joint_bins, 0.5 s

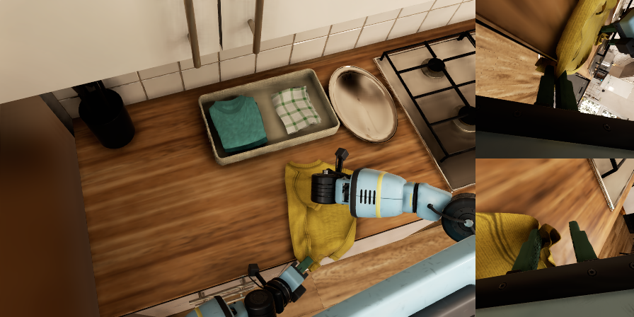R joints 141 5 -129 75 89 -104 76, 595 -206 949, 11 -79 -61, -34 -60 72, 40. L joints 117 52 -104 136 -145 27 -40, 431 35 922, 38 -79 -49, 22 -44 87, 5. Torso joints 369. Base. Camera 330 266 1944, 40 -13 -91, -29 -96 1

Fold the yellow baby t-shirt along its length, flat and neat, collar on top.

126 130 127 127 126 129 126 69 128 128 128 128 128 128 128 5 128 128 128 128
